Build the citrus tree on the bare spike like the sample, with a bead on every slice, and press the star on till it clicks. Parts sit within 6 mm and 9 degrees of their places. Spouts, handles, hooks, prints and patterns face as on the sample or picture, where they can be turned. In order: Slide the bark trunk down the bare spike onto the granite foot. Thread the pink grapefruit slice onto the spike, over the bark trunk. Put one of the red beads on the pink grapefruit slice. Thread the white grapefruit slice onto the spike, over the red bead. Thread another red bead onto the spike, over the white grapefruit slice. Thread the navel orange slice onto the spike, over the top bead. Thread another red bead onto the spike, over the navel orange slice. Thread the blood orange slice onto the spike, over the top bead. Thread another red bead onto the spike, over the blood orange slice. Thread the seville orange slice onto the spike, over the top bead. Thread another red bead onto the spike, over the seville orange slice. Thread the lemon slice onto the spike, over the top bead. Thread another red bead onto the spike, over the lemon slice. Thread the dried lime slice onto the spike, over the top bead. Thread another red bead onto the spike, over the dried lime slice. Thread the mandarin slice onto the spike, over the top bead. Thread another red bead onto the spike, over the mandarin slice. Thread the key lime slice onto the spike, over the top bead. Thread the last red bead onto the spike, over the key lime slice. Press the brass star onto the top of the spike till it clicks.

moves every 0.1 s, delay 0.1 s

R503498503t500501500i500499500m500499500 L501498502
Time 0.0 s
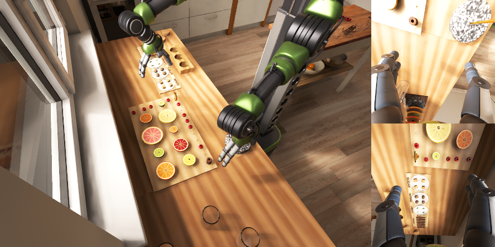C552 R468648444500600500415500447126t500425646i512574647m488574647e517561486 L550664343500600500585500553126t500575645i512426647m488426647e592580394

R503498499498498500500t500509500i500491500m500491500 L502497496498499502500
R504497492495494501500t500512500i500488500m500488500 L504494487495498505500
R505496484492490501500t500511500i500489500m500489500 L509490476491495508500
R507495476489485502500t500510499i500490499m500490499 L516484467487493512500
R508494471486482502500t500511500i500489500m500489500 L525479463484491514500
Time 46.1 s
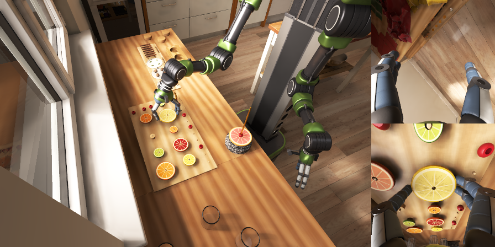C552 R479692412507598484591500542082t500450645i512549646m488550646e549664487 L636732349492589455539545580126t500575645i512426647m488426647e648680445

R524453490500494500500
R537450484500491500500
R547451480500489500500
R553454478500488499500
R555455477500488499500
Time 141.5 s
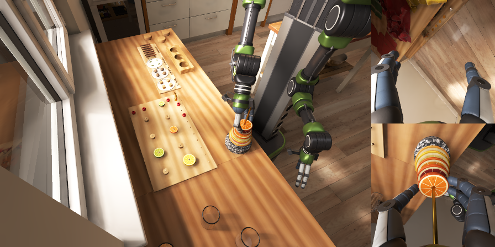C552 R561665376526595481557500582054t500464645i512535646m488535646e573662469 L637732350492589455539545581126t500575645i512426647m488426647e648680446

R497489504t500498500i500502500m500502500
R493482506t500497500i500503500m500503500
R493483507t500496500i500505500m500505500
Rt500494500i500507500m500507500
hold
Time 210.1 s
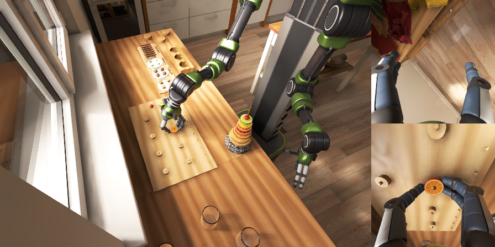C552 R487694391504600494587500550034t500474646i512525647m488526647e549655473 L634732349491589455540545580126t500575645i512426647m488426647e648680445

hold
R501497501t500506498i500496499m500496499
R501487501t500505499
R504474501
R513460499500498500500
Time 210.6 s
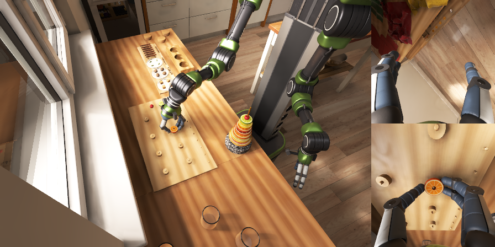C552 R487691391504600494587500550032t500476645i512525647m488525646e549655472 L634732349491589455540545580126t500575645i512426647m488426647e648680445

R524452496500495500500
R537449493500492500500
R547450491500491500500
R553451490500489500500
R556453490500489500500
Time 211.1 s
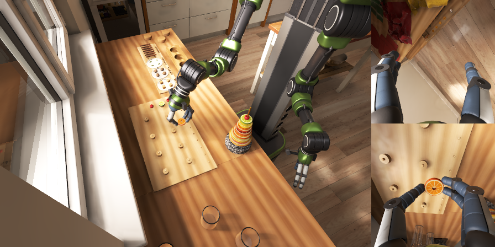C552 R498675389504600494583500556032t500476645i512525647m488525646e552654470 L634732349491589455540545580126t500575645i512426647m488426647e648680445

R556453490500489500500
R556453490500489499500
R556453490501489499500
R556454490501488499500
R557454490501488500500
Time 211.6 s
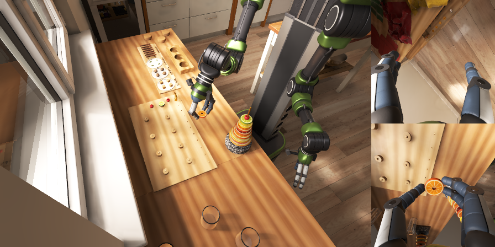C552 R520657385504600495573500568032t500476645i512525647m488525646e558652464 L634732349491589455540545580126t500575645i512426647m488426647e648680445

R557454489500488500500
R557455490500489500500
R557457490500490499500
R557463490500491499500
R555471490500493499500
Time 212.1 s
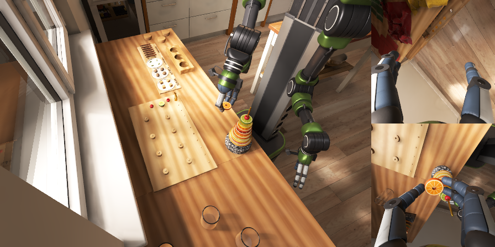C552 R541640380505600496562500578032t500476645i512525647m488525646e566646455 L634732349491589455540545580126t500575645i512426647m488426647e648680445

R550481491500495500500
R543489493500497500500
R534494495
R524498497
R515499498
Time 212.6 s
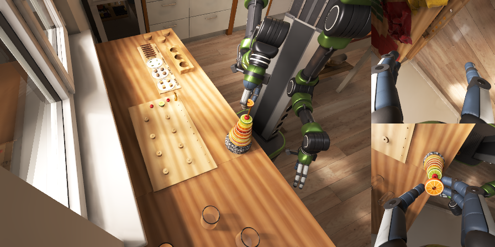C552 R559634377505600496558500582032t500476645i512525647m488525646e574642450 L634732349491589455540545580126t500575645i512426647m488426647e648680445

hold
hold
hold
hold
R500502501
R499505500
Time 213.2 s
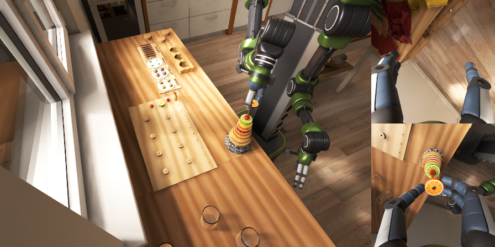C552 R561634376506600496558500582032t500476645i512525647m488525646e576642450 L634732349491589455540545580126t500575645i512426647m488426647e648680445

R499511500
R500516501
R500524501
R500531502
R500535502
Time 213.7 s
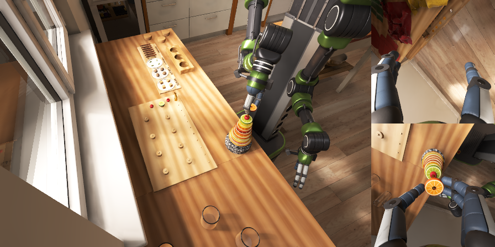C552 R561640375506600496558500582032t500476645i512525647m488525646e577644452 L634732349491589455540545580126t500575645i512426647m488426647e648680445

R500533502
R501524501
hold
R501505501
hold
